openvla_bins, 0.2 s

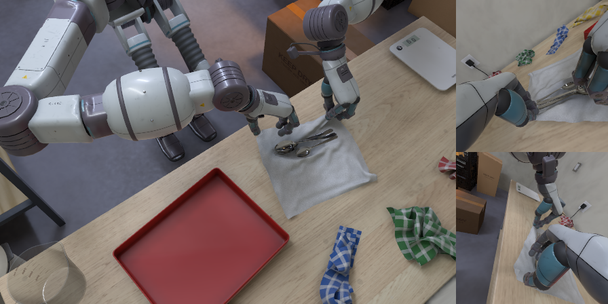R 109 -64 1056, 0 50 86, 98 -15 9, 43, tips 21 26 154, 30 90 155, 5 90 155. L 286 -106 1092, 0 51 86, -59 -69 41, 0, tips 19 -51 153, 31 -58 153, 7 -64 155. Base. Camera 1790, 0 -50 -87

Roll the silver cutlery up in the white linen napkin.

133 128 131 129 115 105 93 128 128 128 128 128 128 128 128 128 126 128 133 128 126 124 0 128 128 128 128 128 128 128 128 128 128 128 128
